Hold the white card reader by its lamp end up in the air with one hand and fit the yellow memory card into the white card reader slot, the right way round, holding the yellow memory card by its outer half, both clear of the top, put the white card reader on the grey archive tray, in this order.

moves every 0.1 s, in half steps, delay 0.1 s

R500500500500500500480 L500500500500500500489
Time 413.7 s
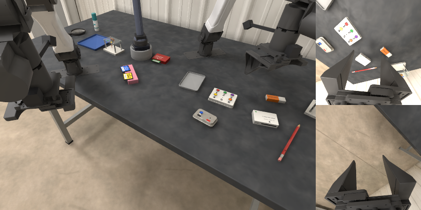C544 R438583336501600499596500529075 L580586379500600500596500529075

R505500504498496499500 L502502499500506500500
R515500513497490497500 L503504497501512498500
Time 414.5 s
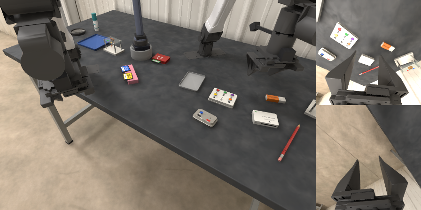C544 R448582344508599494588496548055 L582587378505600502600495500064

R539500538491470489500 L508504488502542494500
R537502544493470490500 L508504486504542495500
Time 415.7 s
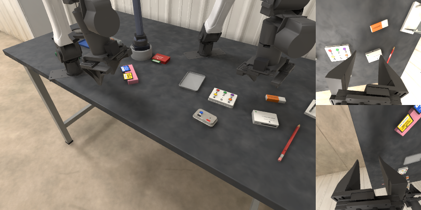C544 R466584371534594490544493589055 L586590368519598501566488426064

R517510549493470488500 L502512480507540491500
R516510548493470490500 L500512477508540492500
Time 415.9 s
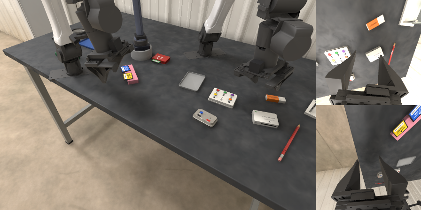C544 R468585375537593491538494592055 L586591367521598500558488420064

R514512547493470490500 L499512475508540492500
R510512546493470488500 L496516476508540492500
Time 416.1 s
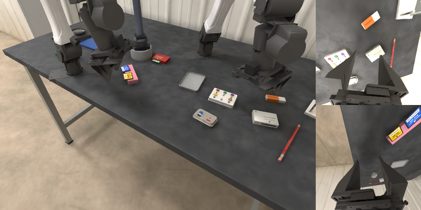C544 R469586380542591493526495596055 L586592364524597500544489411064

R507514548493470488500 L496518476508540492500
R507514548493470488500 L494518476508540492500
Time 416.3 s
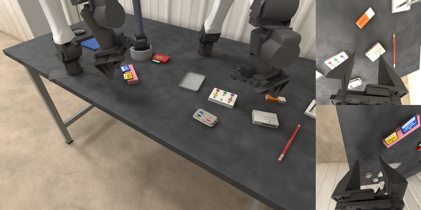C544 R470587384545589495519496598055 L585593363526597500535490407064

R507514548495470488500 L494516476510540493500
R505516547495470488500 L493516475510540493500
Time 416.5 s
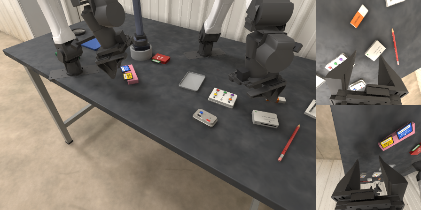C544 R471589389549587498507498600055 L585595360528596499519493402064

R503518549493470488500 L490518476510540493500
R503520549493470488500 L488516476510538493500
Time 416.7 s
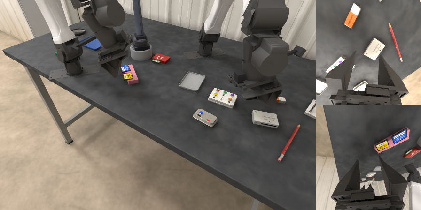C544 R471590394553585501498500600055 L584597358530595498506496400064

R503520549495470488500 L488516476510538493500
R501520548495470488500 L490518476510538493500
